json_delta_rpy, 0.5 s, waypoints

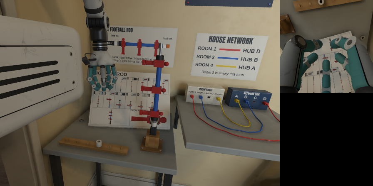R 576 104 236, 1 -6 -100, 83 56 -3, 38, tips 0 -27 146, 25 -8 147, 16 22 146, -16 22 146, -26 -8 147. Base. Camera 15 -215 422, 92 25 -31, 28 -96 5

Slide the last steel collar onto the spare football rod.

{"arm": {"position": {"x": 3.3, "y": 100.9, "z": -160.0}, "rotation": {"roll": -3.1, "pitch": 2.6, "yaw": 27.9}, "thumb": {"thumb_x": 0.0, "thumb_y": 0.6, "thumb_z": 0.2}, "index": {"index_x": -0.1, "index_y": -0.1, "index_z": 0.0}, "middle": {"middle_x": 0.9, "middle_y": 1.0, "middle_z": -0.3}, "ring": {"ring_x": -0.3, "ring_y": 0.1, "ring_z": -0.1}, "little": {"little_x": 0.0, "little_y": 0.1, "little_z": 0.0}}, "base": {"forward": -0.1, "left": 0.0, "turn_left": 0.0}}
